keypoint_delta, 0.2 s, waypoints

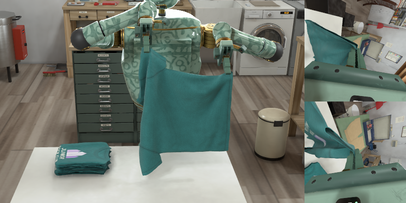R -20 465 1625, 2 58 -81, 1 -82 -58, 3. L 301 554 1633, 3 58 -81, 1 -81 -58, 3. Base. Camera 1803, 0 38 92, 100 -1 0

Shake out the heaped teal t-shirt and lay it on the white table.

R499500499501504504501497499 L500500500500496498500504503 B500500500
